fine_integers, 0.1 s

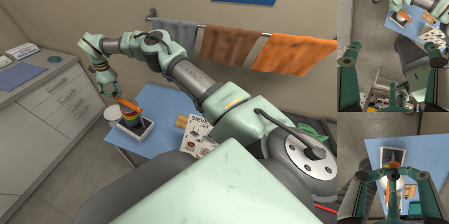R 641 -50 1082, 0 0 -100, 6 -100 0, 25, tips 0 -20 146, 19 11 146, -18 11 146. L 478 70 1532, 0 0 -100, 0 -100 0, 142, tips 0 82 147, 71 -41 147, -71 -41 147. Base. Head -32 52. Camera 92 -40 1531, 52 -33 -79, -53 -85 0
64068,-5047,108201,-31380,-938,16,2547,0,-2012,14587,1864,1053,14584,-1774,1060,14628,47836,7000,153195,31414,4,-7,14210,0,8201,14657,7109,-4104,14653,-7108,-4103,14654,0,0,0,-5579,9076

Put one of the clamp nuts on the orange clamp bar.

64097,-5003,107760,-31381,-939,18,1094,0,-1145,14211,750,422,14061,-751,523,14198,47828,7028,153196,31408,4,-6,14210,0,8201,14657,7109,-4104,14653,-7108,-4103,14654,6,4,2,-5589,9073
